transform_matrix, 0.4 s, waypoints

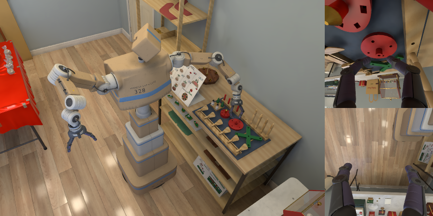R 288 -520 345, 0 0 -100, 0 100 0, 126, tips 0 -74 146, 0 74 147. L 426 593 74, 49 -21 -85, 39 92 -1, 38, tips 0 27 146, 0 -27 147. Base. Camera 1149 -550 1417, -59 37 -72, 52 85 2
right matrix: -1.000 0.000 -0.002 0.288 0.000 1.000 0.000 -0.520 0.002 0.000 -1.000 0.345; gripper: 0.126; thumb: 0.000 -0.074 0.146; index: 0.000 0.074 0.147
left matrix: -0.781 0.388 0.489 0.426 0.325 0.922 -0.211 0.593 -0.533 -0.006 -0.846 0.074; gripper: 0.038; thumb: 0.000 0.027 0.146; index: 0.000 -0.027 0.147
base: 0.000 0.000 0.000

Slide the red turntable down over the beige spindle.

left matrix: -0.781 0.388 0.489 0.434 0.325 0.922 -0.211 0.588 -0.533 -0.006 -0.846 0.059
